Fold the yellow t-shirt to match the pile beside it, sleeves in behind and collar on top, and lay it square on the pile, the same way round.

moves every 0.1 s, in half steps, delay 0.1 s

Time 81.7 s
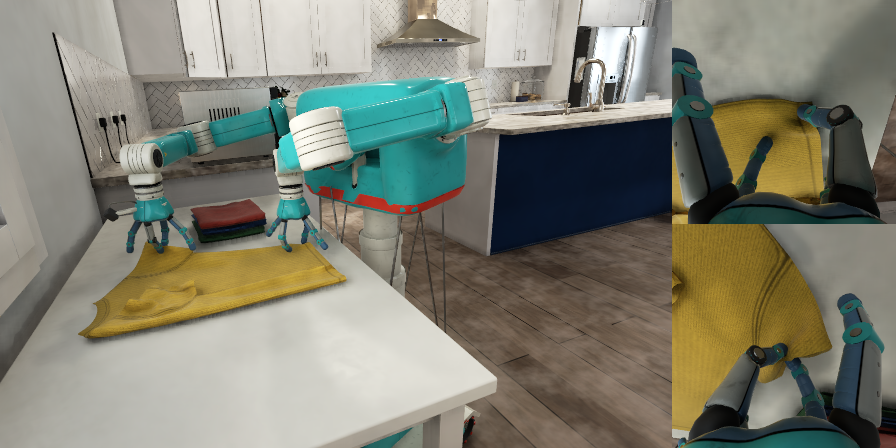C518 R391581463500600500502500600000t500496623i575500622m500509622r425500621e398523535 L470589483500600500558500582043t500528623i597500608m500472623r407500612e493516417

L501502502t500489496i495500504m500516494r503500503
L501502502t500495499i495500504m500507498r504500503
Lt500500501i495500504m500500501r505500503
Lt500502502i495500504m500496503
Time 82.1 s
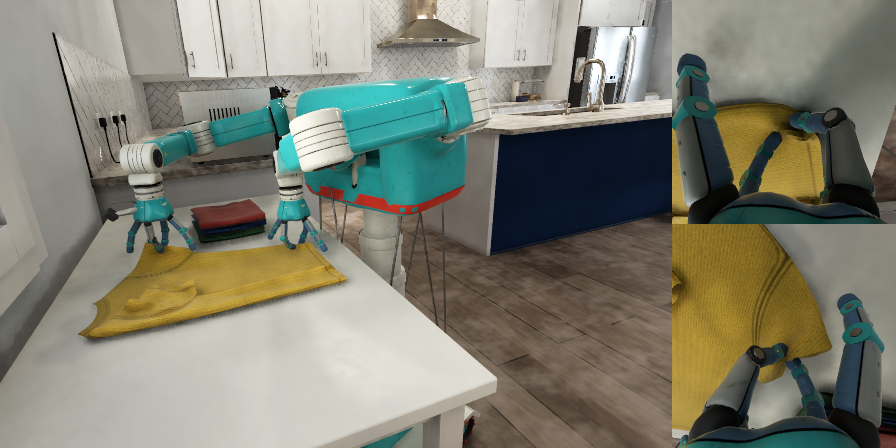C518 R391581463500600500502500600000t500496623i575500622m500509622r425500621e398523535 L470590483500600500558500582016t500517619i591500612m500488617r411500614e493516417

Lt500502502i494500504m500495503r503500502
Lt500502502i497500502m500496503r503500501
Li499500500m500496502r500500499
Li502500498r497500498
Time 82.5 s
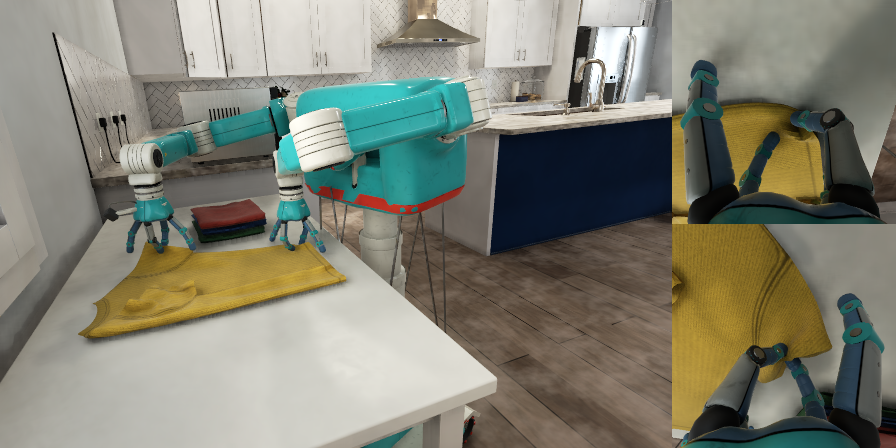C518 R391581463500600500502500600000t500496623i575500622m500509622r425500621e398523535 L470590483500600500558500582021t500519621i586500617m500484621r415500617e493516417

Li504500497r494500497
Lt500494498m500509496r495500497
L500498500t500483491i501500500m500524486r501500500
L499498498t500474483i496500503m500534473r501500501
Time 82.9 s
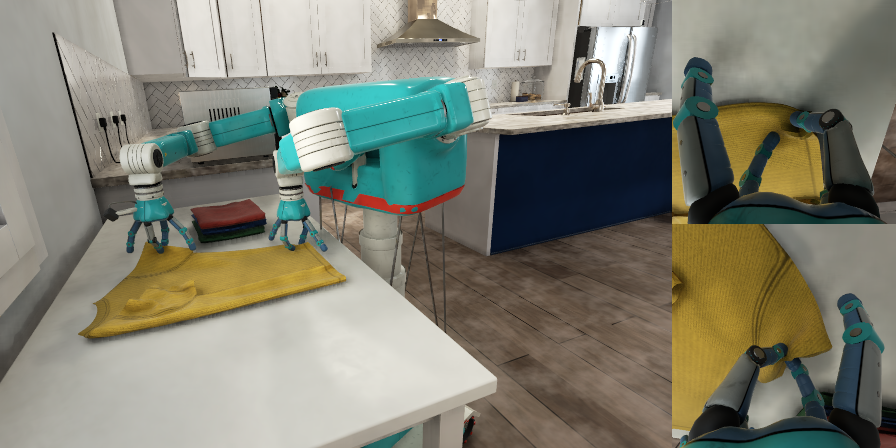C518 R391581463500600500502500600000t500496623i575500622m500509622r425500621e398523535 L470590483500600500558500582021t500518621i588500614m500484621r410500614e493516417

Lt500479485i494500504m500528476r501500501
L499496498t500482488m500523481
Li494500503r501500501
L499496498t500481486i494500503m500524479r502500501
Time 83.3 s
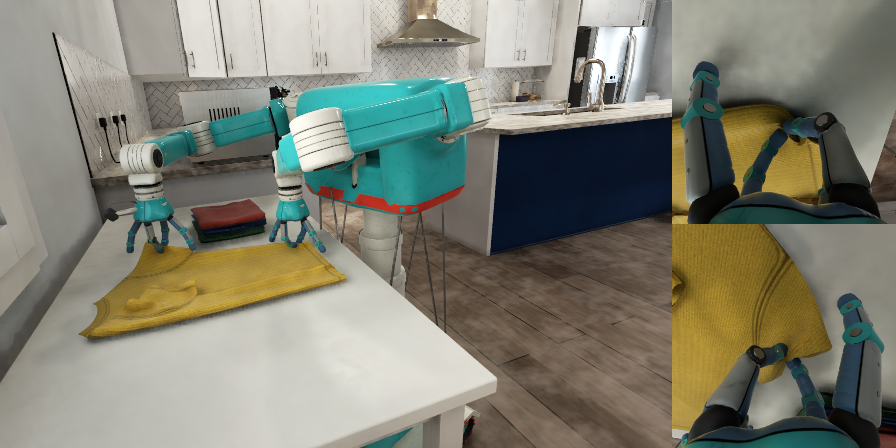C518 R391581463500600500502500600000t500496623i575500622m500509622r425500621e398523535 L469589482500600500558500582000t500508618i584500618m500496615r413500616e493516417

Lt500479485i494500503m500526478
L499496498t500478484i495500503m500527477r501500501
Lt500477483m500528476r503500502
Lt500476482m500528475
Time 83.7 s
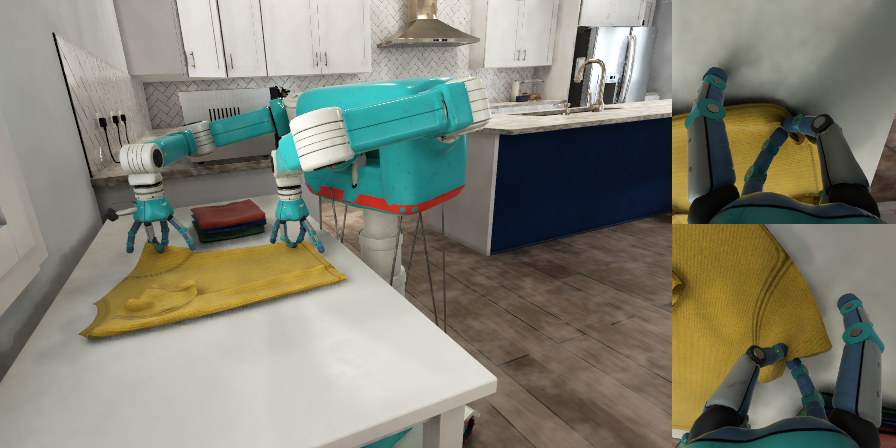C518 R391581463500600500502500600000t500496623i575500622m500509622r425500621e398523535 L469589482500600500558500582000t500509620i577500621m500497617r415500617e493516416

Lt500475481m500529473r501500501
Lt500475480m500530472
Lt500475479m500530471
Lr499500499
Lm500530470
hold
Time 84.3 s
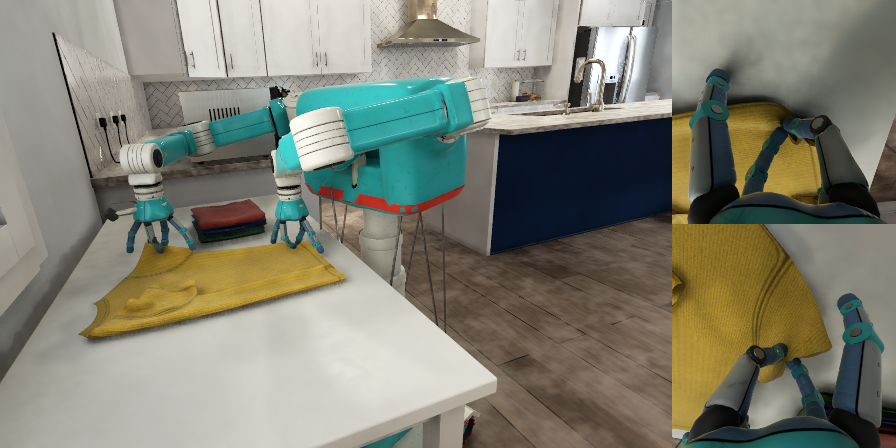C518 R391581463500600500502500600000t500496623i575500622m500509622r425500621e398523535 L469589482500600500558500582000t500508621i576500622m500496618r417500619e493516416

Lr502500501
Lr504500502
hold
Lr503500502
Lr503500502
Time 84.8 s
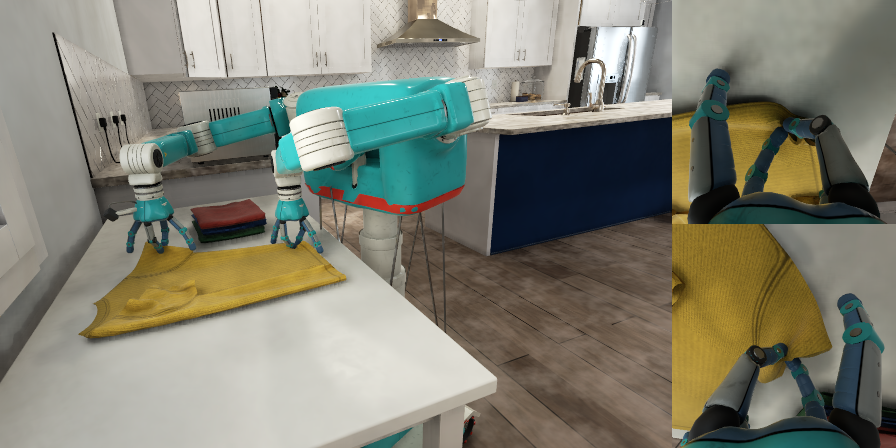C518 R391581463500600500502500600000t500496623i575500622m500509622r425500621e398523535 L469589482500600500558500582000t500508621i576500622m500497618r419500620e493516416

hold
Lt500480484i503500498m500525477r500500499
L504498503t500499496i510500494m500503495r493500496
L505498504t500521502i518500488m500476504r488500492
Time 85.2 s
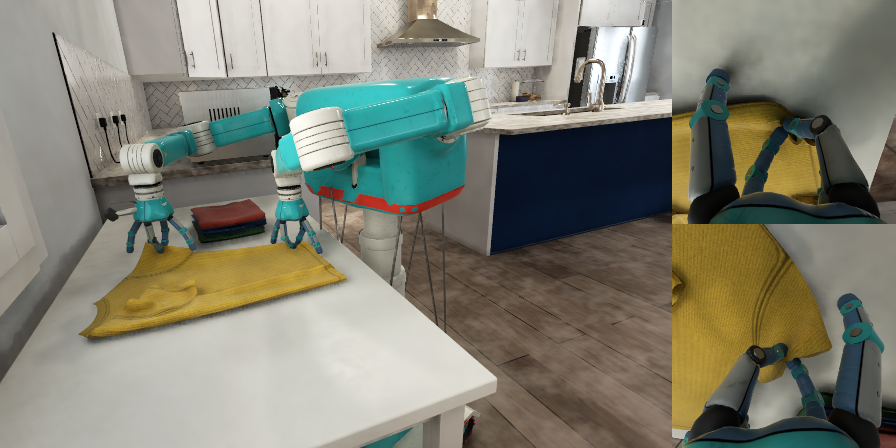C518 R391581463500600500502500600000t500496623i575500622m500509622r425500621e398523535 L469589482500600500558500582000t500508621i576500622m500496618r422500621e493516416

L506498506t500527503i516500489m500467505r485500489
L506498506t500526503i512500491m500467505r488500491
L504498507t500513501i505500496m500482502
L504498507t500506500i503500498m500490501
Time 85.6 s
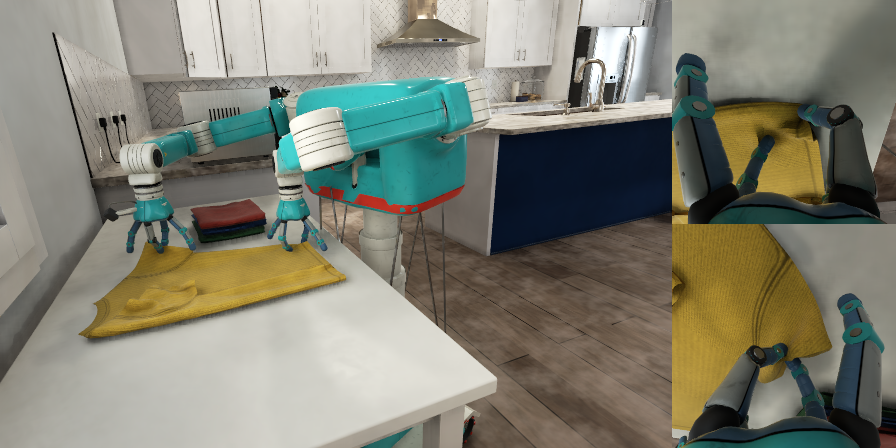C518 R391581463500600500502500600000t500496623i575500622m500509622r425500621e398523535 L470589483500600500558500582048t500532623i593500611m500471622r407500611e493516417

L505498504m500493501
L505498504t500499500
L505498504
L504500507
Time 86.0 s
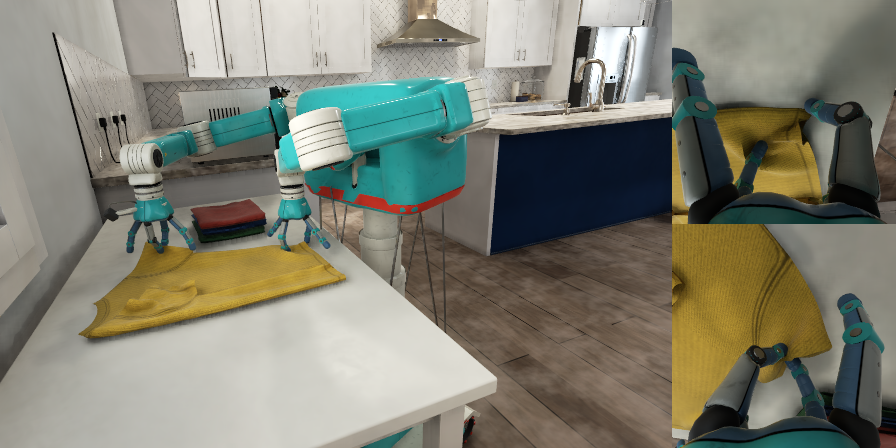C518 R391581463500600500502500600000t500496623i575500622m500509622r425500621e398523535 L471589484500600500558500582062t500538623i597500608m500463623r403500608e493516417

L504500507
L506498506m500500501
L506498506m500501500
L504496507m500503500
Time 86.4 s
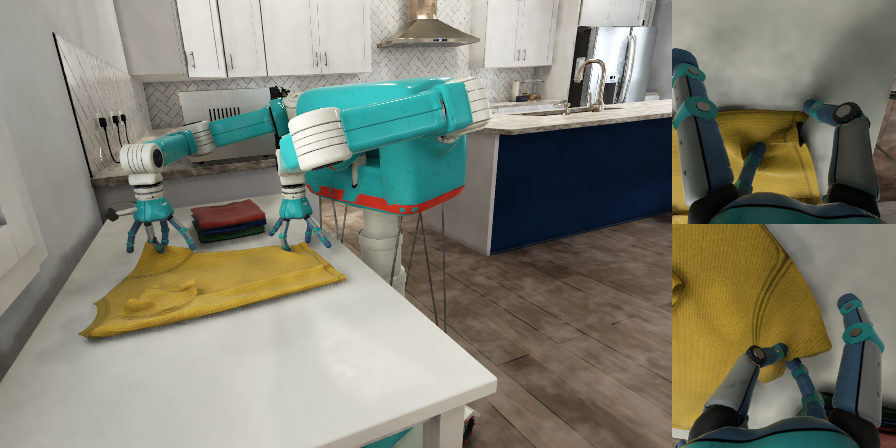C518 R391581463500600500502500600000t500496623i575500622m500509622r425500621e398523535 L471589485500600500558500582064t500536623i596500608m500459623r403500608e493516418

L504492507m500504500
L503488505m500504500
L504486503
L503486501
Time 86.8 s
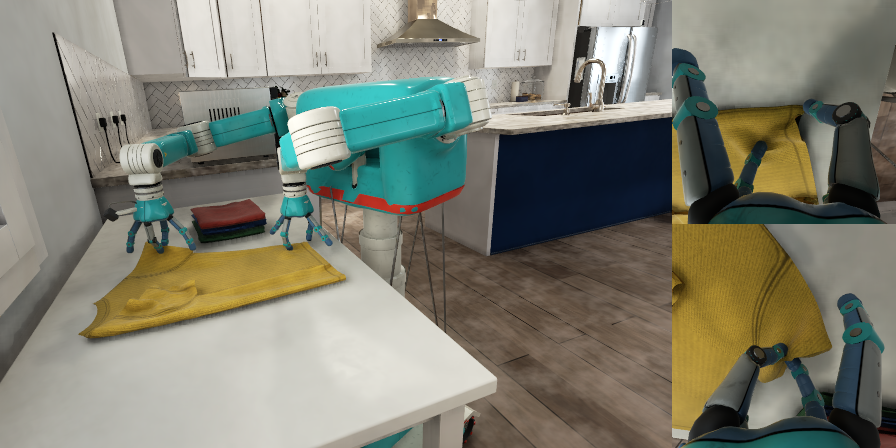C518 R391581463500600500502500600000t500496623i575500622m500509622r425500621e398523535 L472588486500600500558500582061t500536623i596500608m500462624r403500608e492516419

L501486502
L501488502
hold
hold
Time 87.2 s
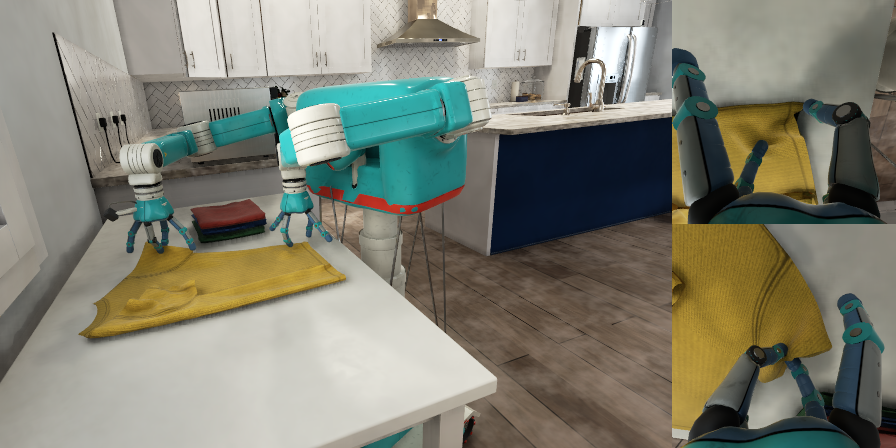C518 R391581463500600500502500600000t500497623i575500622m500509622r425500621e398523535 L472586486500600500558500582060t500536623i596500608m500463623r404500608e492514418

Lt500499500m500501500
L500498500500496500500t500495500m500506500
L501498497500494500500
L500500496500492500500t500495500m500506500
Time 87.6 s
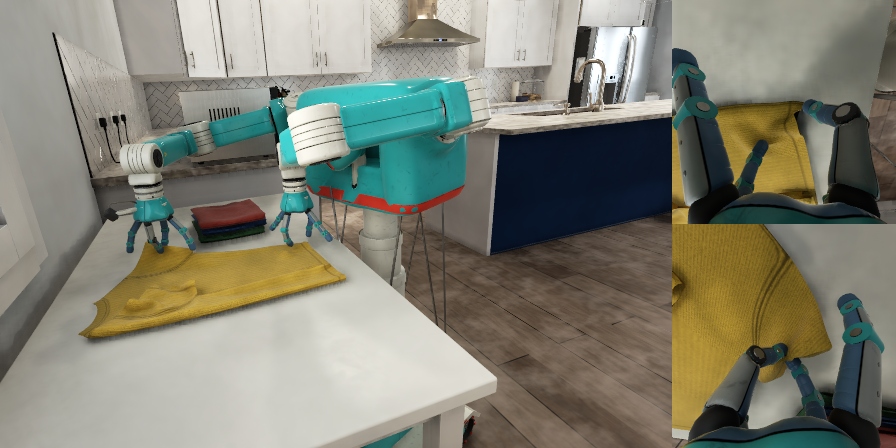C518 R391581463500600500502500600000t500497623i575500622m500509622r425500621e398523535 L472586486500600500557500582057t500535623i596500608m500465623r403500608e492514418

L500500496500490500500m500502500
L500500496500488500500t500491498i499500501m500513496r501500501
L503498496498488501500t500497500i499500500m500503500r501500500
L503498496498490501500t500492497i499500501m500512496r501500501
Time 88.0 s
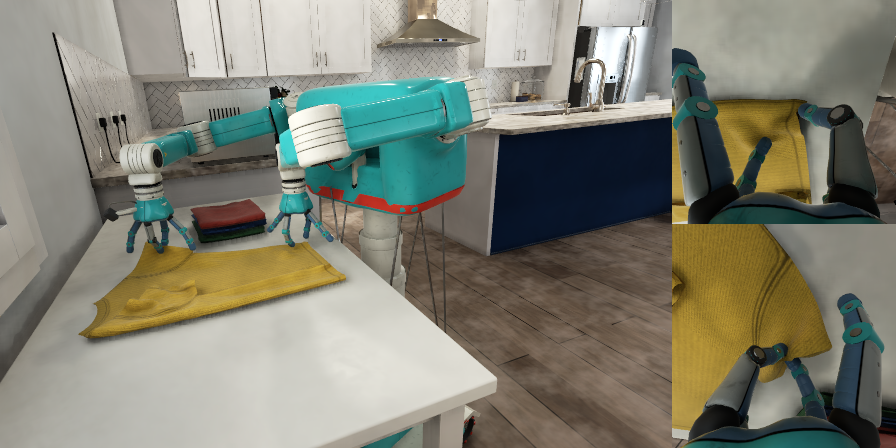C518 R391581463500600500502500600000t500497623i575500622m500509622r425500621e398523535 L472586485500600500551500586043t500528623i596500609m500472623r404500608e493515417

L501498497500494500500t500502501i501500499m500496501r499500499
L501498497500496500500m500496501
L500498500r498500498
L501498502
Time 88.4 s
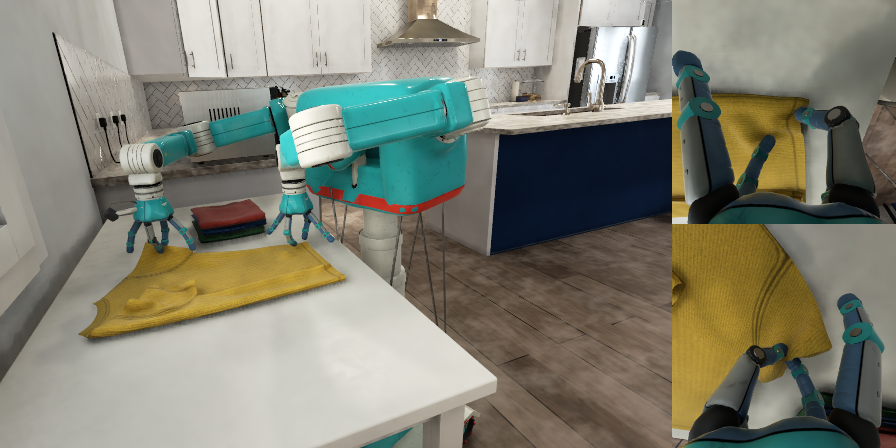C518 R391581463500600500502500600000t500497623i575500622m500509622r425500621e398523535 L472586484500600500546500589038t500526623i595500610m500475622r405500610e493515417

hold
Lr498500498
hold
hold
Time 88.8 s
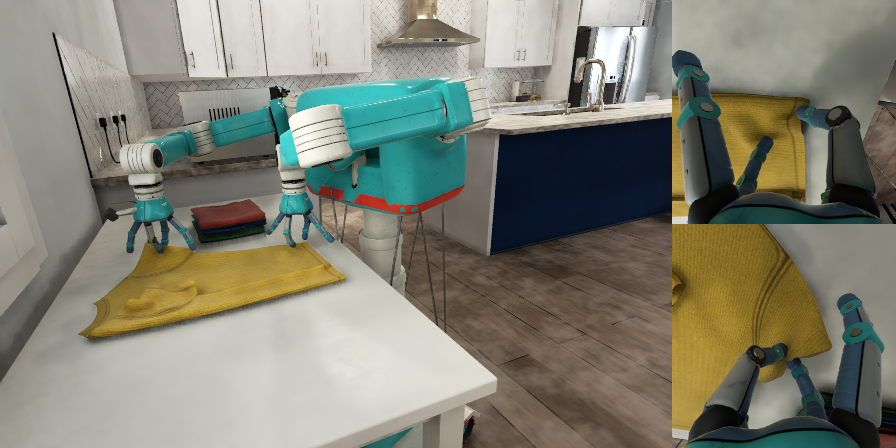C518 R391581463500600500502500600000t500497623i575500622m500509622r425500621e398523535 L472586484500600500546500589042t500527623i595500610m500473623r405500610e493515417

L501500502
L501502502
L503504501
L502504499
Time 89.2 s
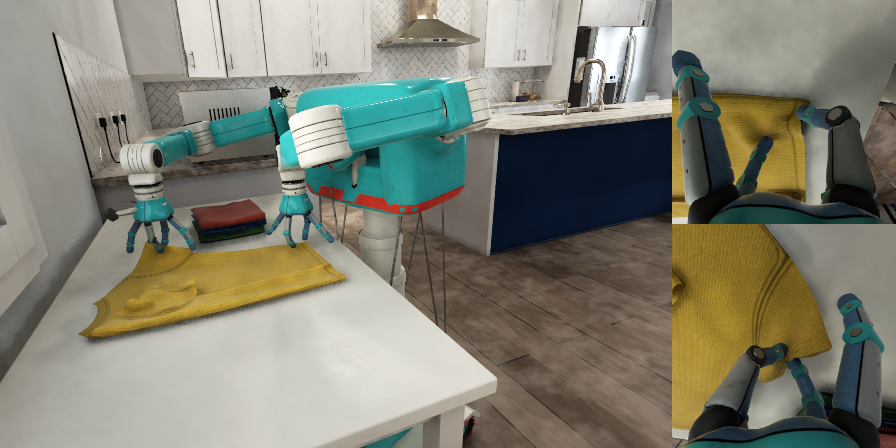C518 R391581463500600500502500600000t500497623i575500622m500509622r425500621e398523535 L472587484500600500546500589042t500527623i595500610m500473623r405500610e493515417

L500504500
L501502502
L501502502
L501504502
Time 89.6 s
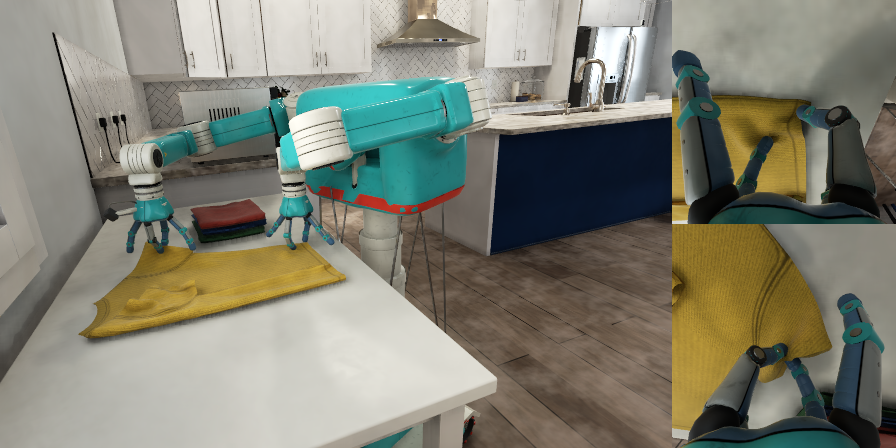C518 R391581463500600500502500600000t500497623i575500622m500509622r425500621e398523535 L472588484500600500546500589042t500527623i595500610m500473623r405500610e493516417

L501504502
L501504502
L503504501
L502504499t500501500
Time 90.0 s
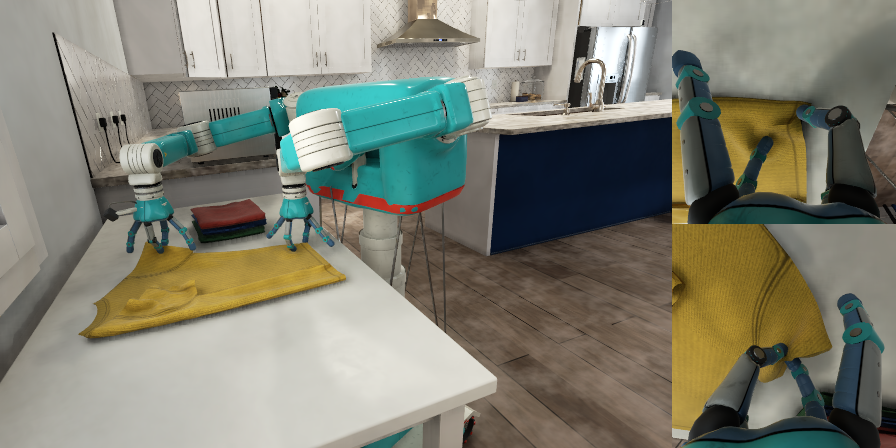C518 R391581463500600500502500600000t500497623i575500622m500509622r425500621e398523535 L472589484500600500546500589041t500527623i595500610m500473623r405500610e493517417

hold
hold
hold
Lt500501501m500499501
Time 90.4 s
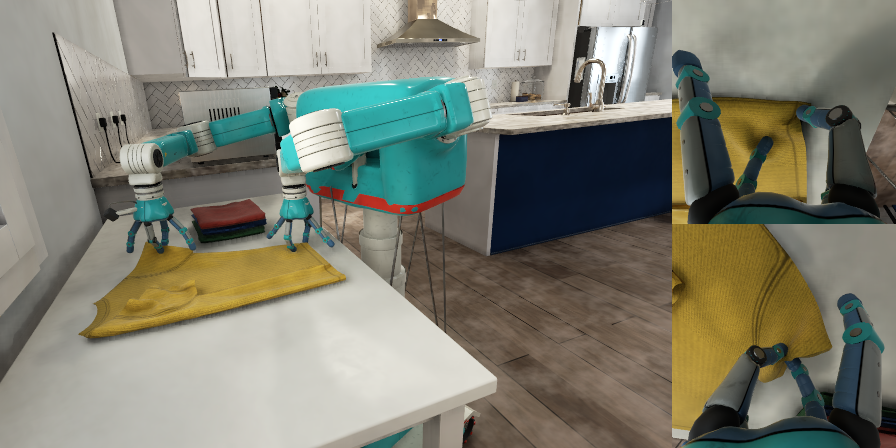C518 R391581463500600500502500600000t500497623i575500622m500509622r425500621e398523535 L472589484500600500546500589041t500527623i595500610m500473623r405500610e493517417

hold
hold
Lt500502501
hold
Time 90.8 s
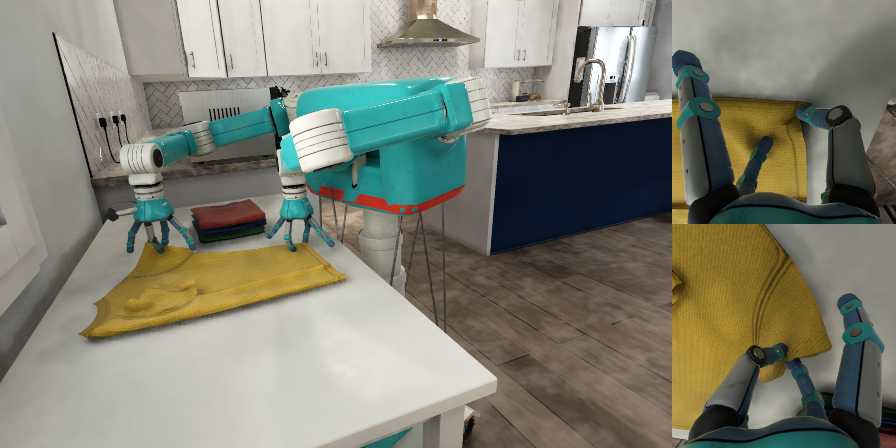C518 R391581463500600500502500600000t500497623i575500622m500509622r425500621e398523535 L472589484500600500546500589041t500527623i595500610m500473623r405500610e493517417

hold
Lt500496500m500504500r498500498
L501504497
L500504496t500495500m500505500
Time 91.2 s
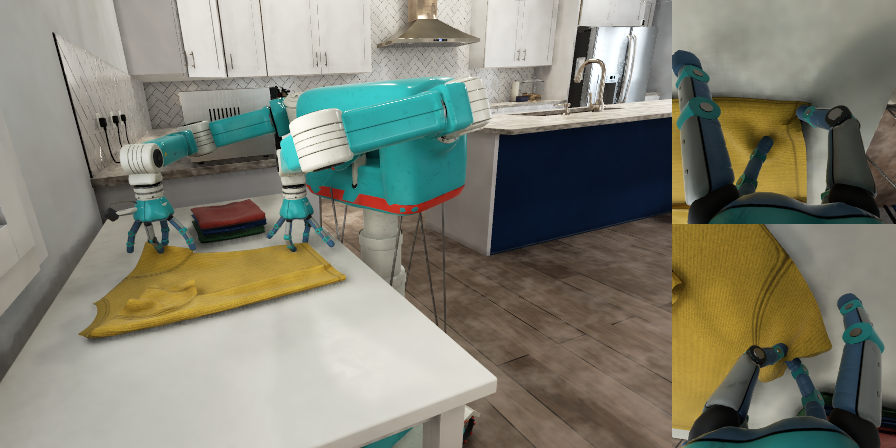C518 R391581463500600500502500600000t500497623i575500622m500509622r425500621e398523535 L472589484500600500546500589041t500527623i595500610m500473623r405500610e493517417

Lt500496500m500504500
L500502496t500496500m500504500
L499502494t500496500m500504500
L497504495t500496501m500504501
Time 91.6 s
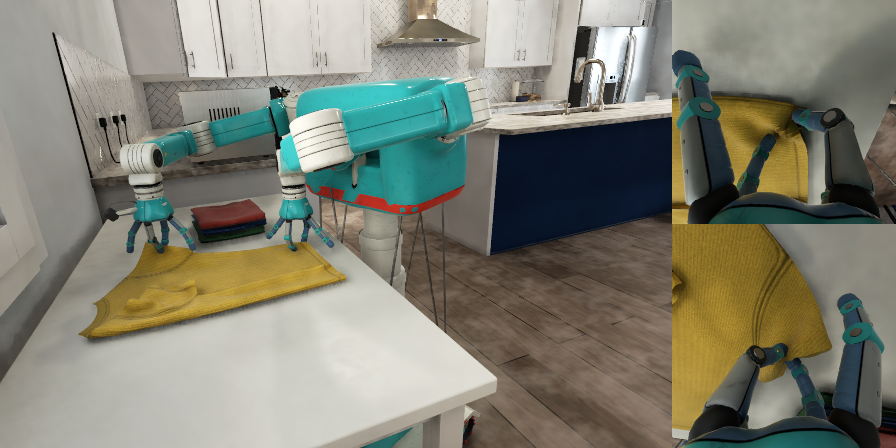C518 R391581463500600500502500600000t500497623i575500622m500509622r425500621e398523535 L471589483500600500546500589030t500521623i595500610m500478623r406500610e493517417

L498504497t500497501m500504501
L500504496t500496501m500504501
L499504494t500496500m500505500
L499504494t500495500m500505500
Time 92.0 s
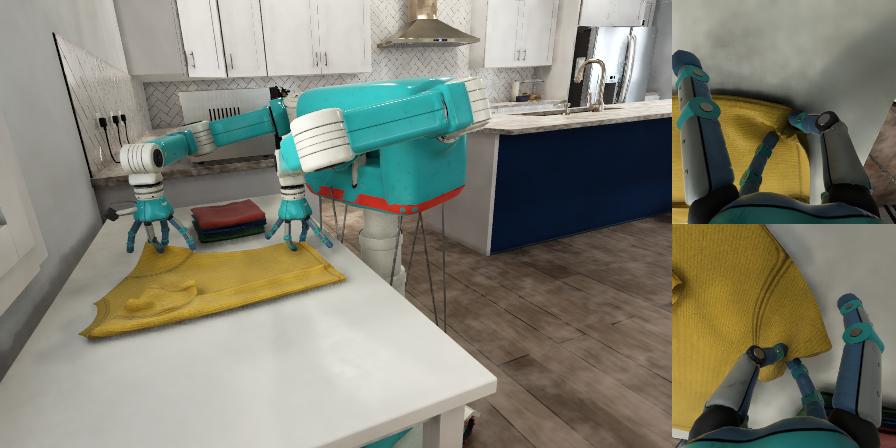C518 R391581463500600500502500600000t500497623i575500622m500509622r425500621e398523535 L471589483500600500546500589021t500517623i595500610m500482623r406500610e494516416

L500502496t500496500m500505500
L501502497t500496500m500504500
L501504497t500496500m500505500
Lt500496500m500505500
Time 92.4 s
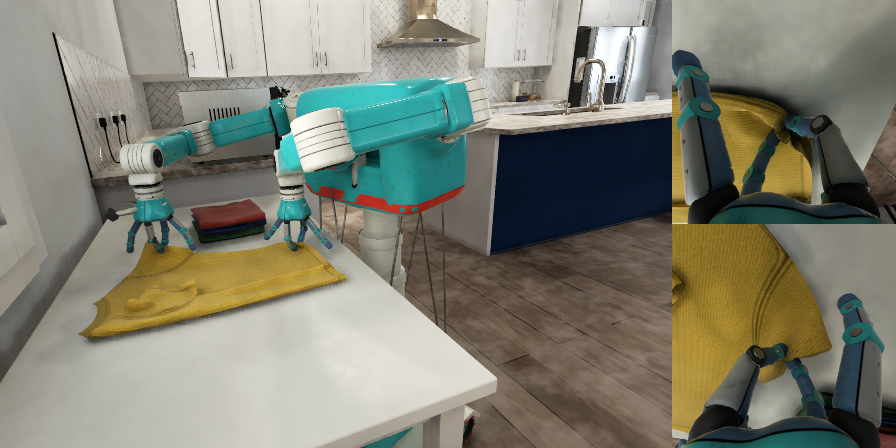C518 R391581463500600500502500600000t500497623i575500622m500509622r425500621e398523535 L470589482500600500546500589009t500510623i595500610m500488623r406500610e494516416

Lt500496500
Lt500496500
Lt500491495i500500499m500514492r499500499
L502504499t500480485i498500501m500530477r501500501
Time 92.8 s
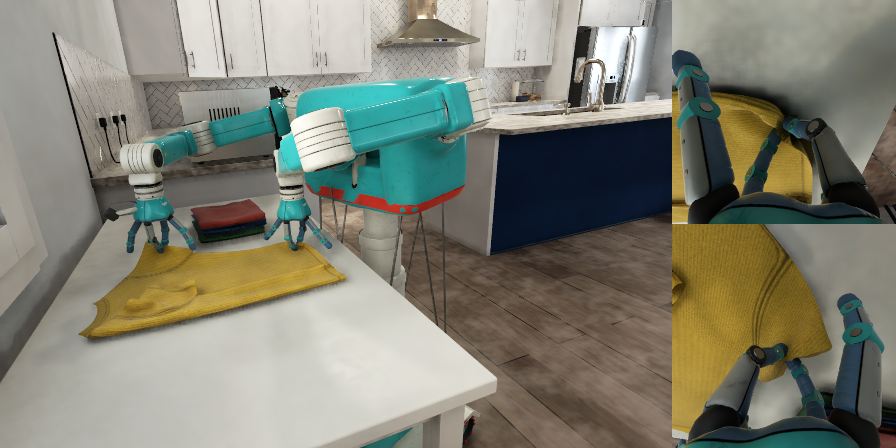C518 R391581463500600500502500600000t500497623i575500622m500509622r425500621e398523535 L470589482500600500546500589003t500507623i595500610m500491623r406500610e494516415

L502502499t500471474i496500503m500540460r504500503
Li495500504m500539460r506500504
Li496500503r506500504
Lr506500504
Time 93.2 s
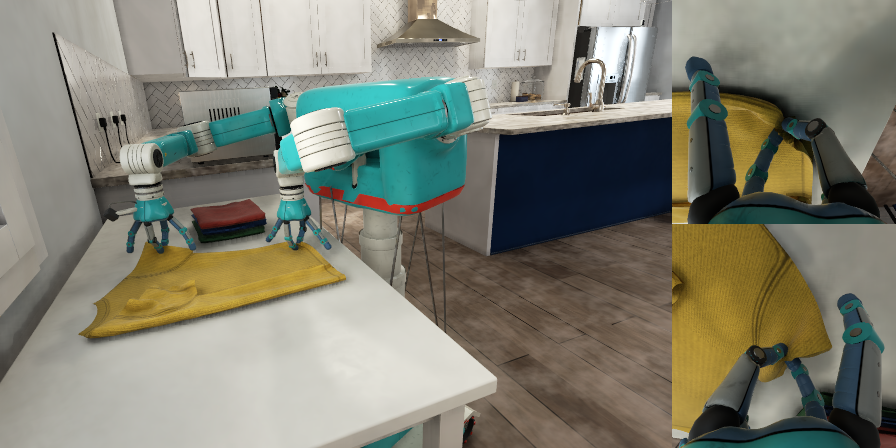C518 R391581463500600500502500600000t500497623i575500622m500509622r425500621e398523535 L470589482500600500546500589000t500506623i588500615m500493622r410500613e494516415

Li499500501r506500504
Li499500500r506500503
R502496499 L502500499500498500500r506500503
R502492499500498500500 L502498499500494500500r506500503
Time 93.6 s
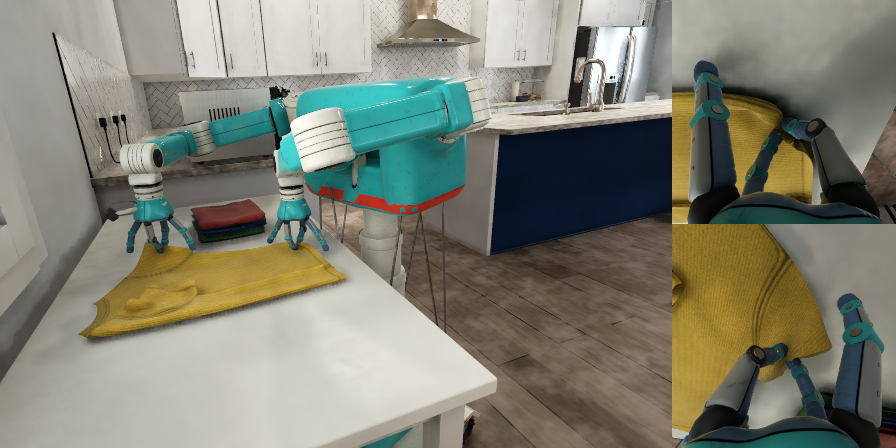C518 R391581463500600500502500600000t500497623i575500622m500509622r425500621e398523535 L470589482500600500546500589000t500506623i585500617m500493622r416500617e494516415

R503488496500496500500 L502494499500488500500i496500502r505500503
R503484494500494500500 L502490499500486500500i494500503r504500502
R506484490500492500500 L502488499500484500500i494500503
R507484487500492500500 L503486498500482500500i495500503r502500501
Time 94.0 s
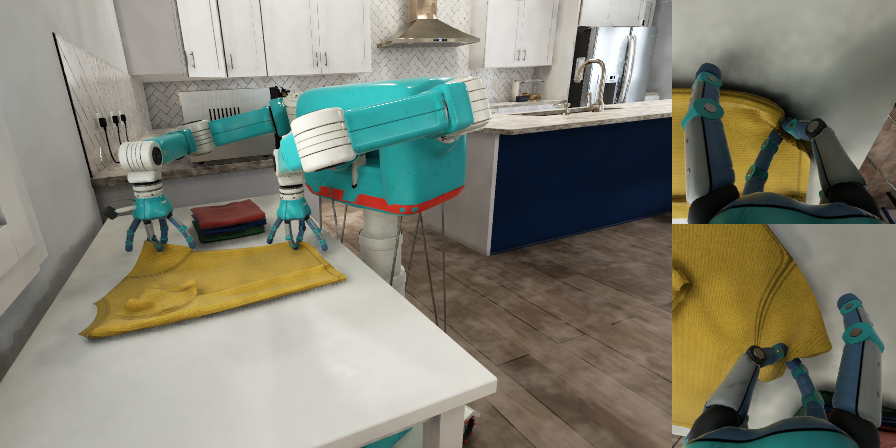C518 R391579462500600500499500600000t500497623i575500622m500509622r425500621e398522534 L471588481500600500539500592000t500506623i581500619m500493622r423500621e494516415

R506482485500490500500 L503486496500480500500i496500502
R506482485500490500500 L504486495500480500500
R507482484500490500500 L504486495500478500500
R507482484500490500500 L504486495500478500500
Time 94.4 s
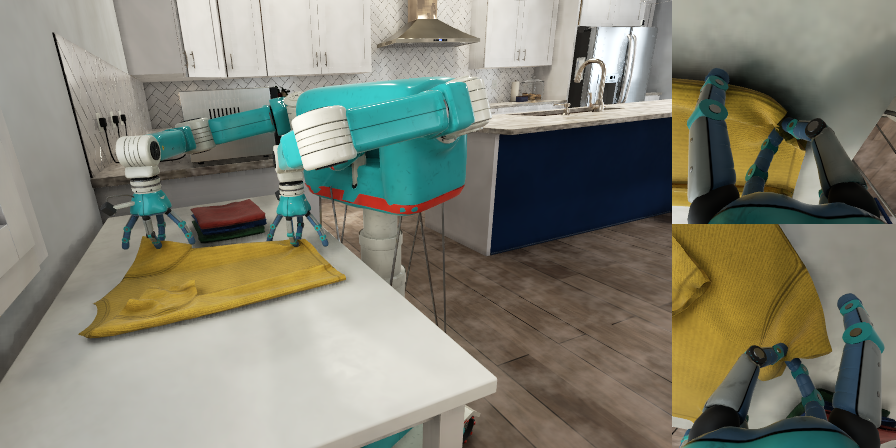C518 R392576459500600501492499600000t500497623i575500622m500509622r425500621e399520531 L471586480500600500526500597000t500506623i576500622m500493622r425500622e495515414

R508482482500488500500 L505486493500478500500
R507482480500488500500 L505486493500476500500
R507482480498488501500 L505486493500476500500
R509482479498488501500 L504488491498476501500
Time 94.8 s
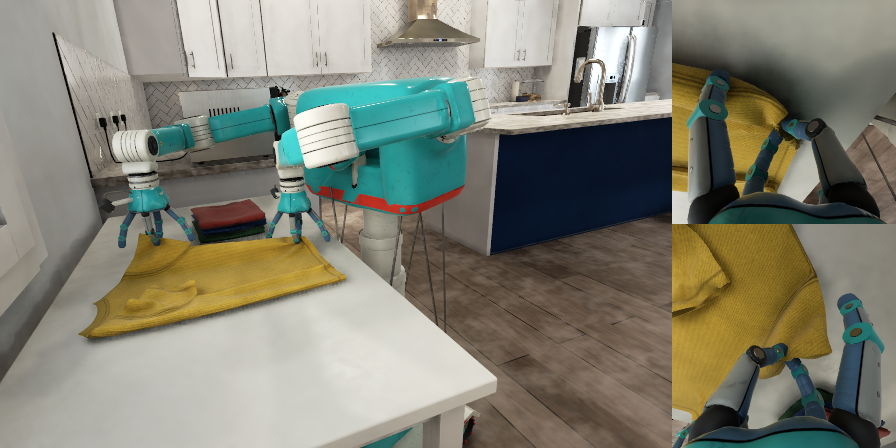C518 R393573455500600501484499599000t500497623i575500622m500509622r425500621e400518527 L472583479500600500508500600000t500506623i575500622m500493622r425500622e496514412

R509484479500490500500 L504488491498476501500
R511486478500490500500 L504488491500476500500
R510486476498488501500 L506488490500476500500
R508486477498488501500 L507490492500478500500
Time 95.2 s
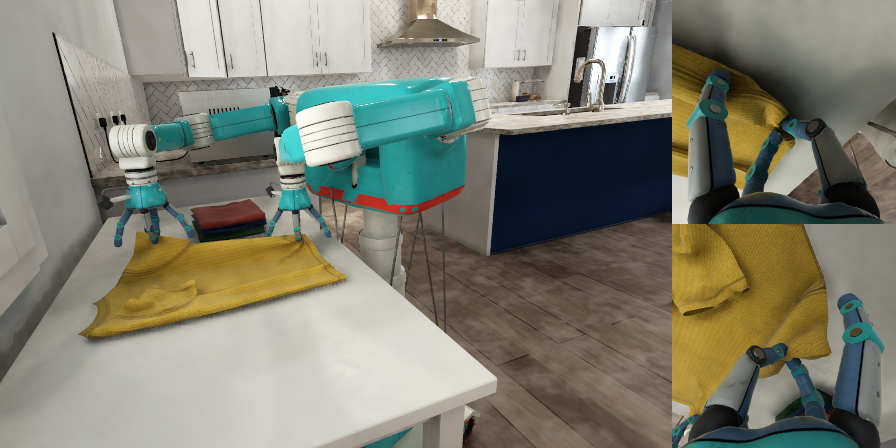C518 R395570450500600500476500597000t500497623i575500622m500509622r425500621e402517522 L472581476500600500490500600000t500506623i575500622m500493622r425500622e497513409

R508488477498490501500 L505490493500478500500
R511488478498490501500 L506492490500480500500
R509490479498492501500 L506494490500482500500
R508494482498492501500 L505494493500482500500
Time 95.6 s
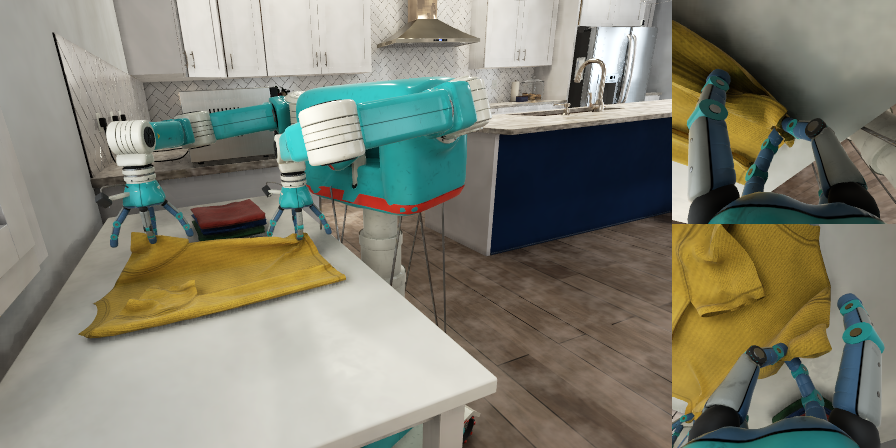C518 R397568445500600499468501595000t500497623i575500622m500509622r425500621e404515518 L473580474500600500474500597000t500506623i575500622m500493622r425500622e498513407

R506496485498492501500 L505494493500484500500
R505496488498494501500 L503496494500486500500
R504496491498496501500 L503498496500488500500
hold
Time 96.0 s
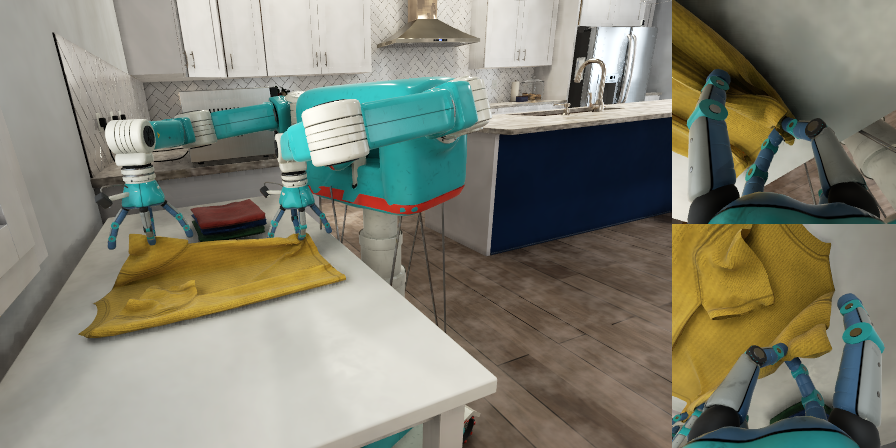C518 R398568441499600498463502593000t500497623i575500622m500509622r425500621e405515514 L474579472500600500463500593000t500506623i575500622m500493622r425500622e500513405

L503498501
hold
hold
hold
R503500498500496500500 L502496499498496501500
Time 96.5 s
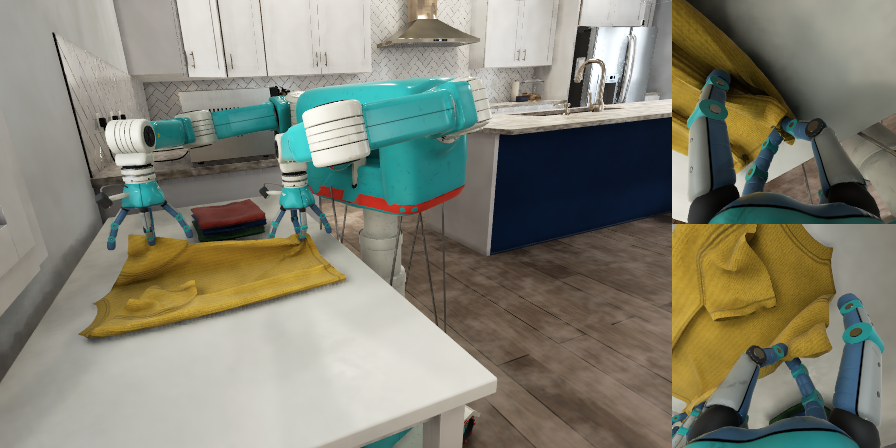C518 R398568440499600498462502592000t500497623i575500622m500509622r425500621e406515514 L474579472500600500460500592000t500506623i575500622m500493622r425500622e500513405

R505500493498492501500 L503494498498490501500
R507502487499490503500 L504496495499486503500
R506502485499490503500 L504500495501484502500
R506504483498488501500 L503502494500482500500
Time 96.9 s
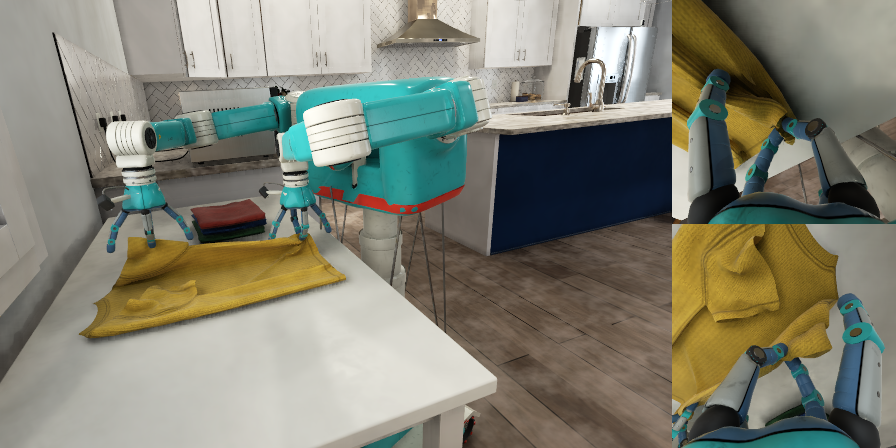C518 R399569438498600497457502590000t500497623i575500622m500509622r425500621e407515513 L475579471499600500453500588000t500506623i575500622m500493622r425500622e500513404

R508506482498486501500 L503500494500480500500
R506508483497486502500 L503502494500480500500
R506508483497486502500 L506502494500480500500
R506512483498486501500 L506504494500478500500
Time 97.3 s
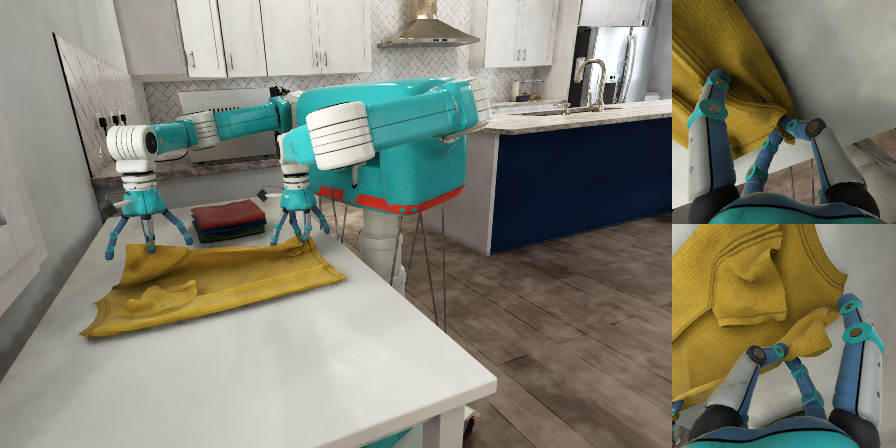C518 R400570435498600496449503586000t500497623i575500622m500509622r425500621e409516510 L475580470499600500443500582000t500506623i575500622m500493622r425500622e501514403

R506512483497486504500 L503504494500476500500
R506514483497484504500 L503504494500476500500
R506514483497484502500 L503504494500476500500
R507516484498484501500 L504506495500476500500
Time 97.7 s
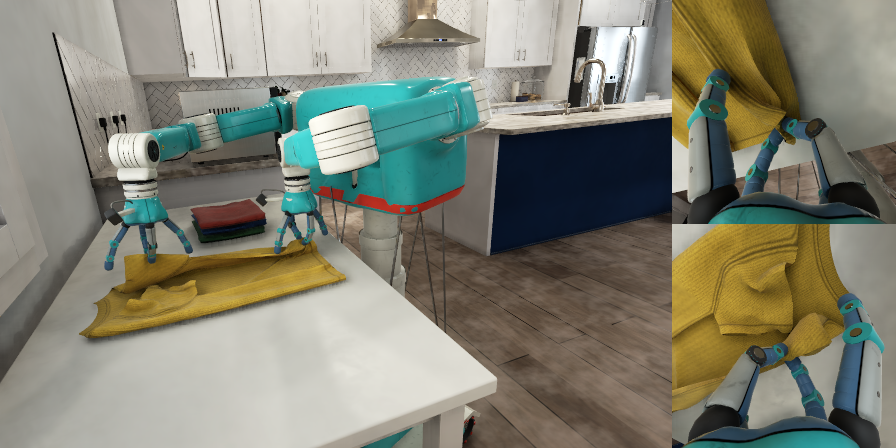C518 R401574430497600493438503579000t500497623i575500622m500509622r425500621e411517506 L476581468500600500428500569000t500506623i575500622m500494622r425500622e502515402

R506518485497484504500 L504506495498476501500
R504518486497486504500 L504506495498478501500
R505516488497486502500 L503506496500478500500
R504516491498486501500 L503506496500480500500
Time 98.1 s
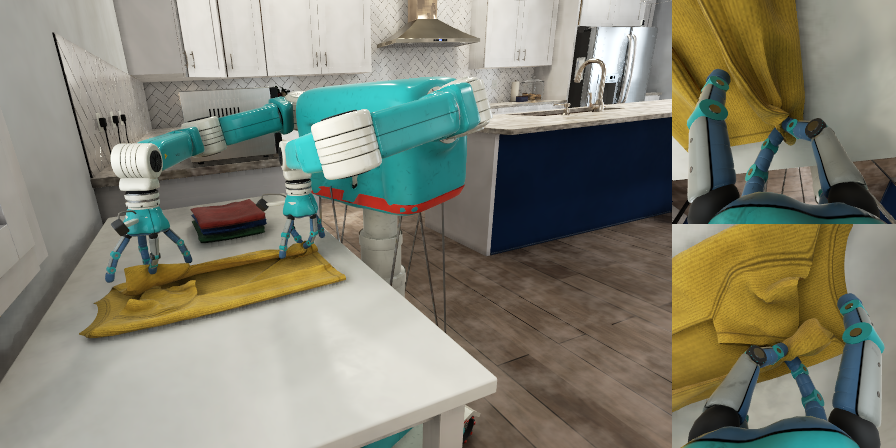C518 R403579427496600491430503571000t500496623i575500622m500509622r425500621e414519504 L476583467500600500417500556000t500506623i575500622m500494622r425500622e503517401

R502518492499486503500 L503506498500480500500
R503518494497488504500 L503506498500482500500
R503516496497490504500 L502506499500484500500
R501512497498490501500 L500506500500486500500
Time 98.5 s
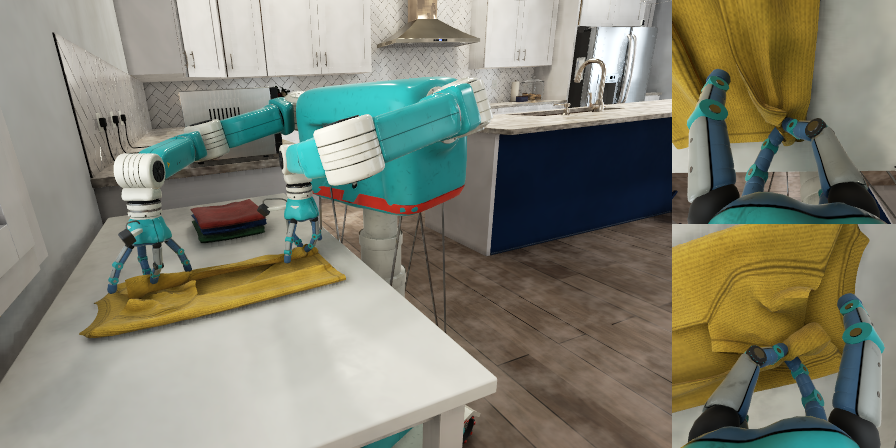C518 R403583425495599490423503564000t500496623i575500622m500509622r425500621e416521502 L477585466500600500410500543000t500506623i575500622m500494622r425500622e504519400

R501510497500492500500 L503504501500488500500
R502506499 L503500501
R503500501
hold
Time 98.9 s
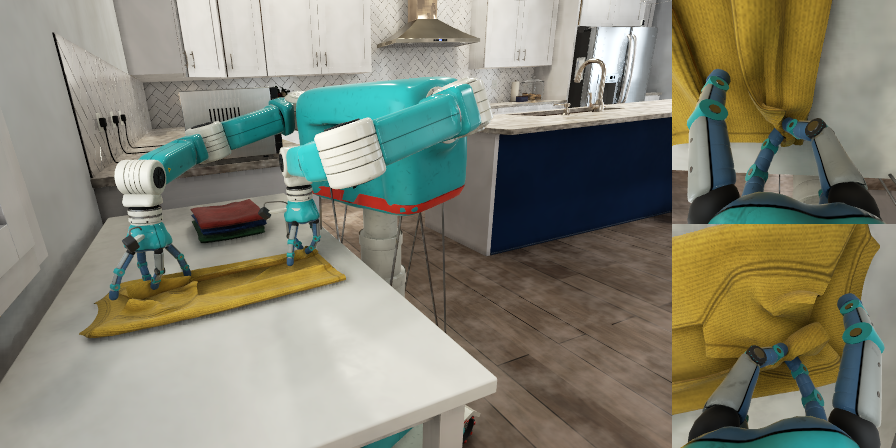C518 R403586425495599489420503560000t500496623i575500622m500509622r425500621e417522502 L477586466500600500407500537000t500506623i575500622m500494622r425500622e505520400

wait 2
R503496498 L502498499500498500500
R504496495
R505496493 L502498499
R505496493 L503498498
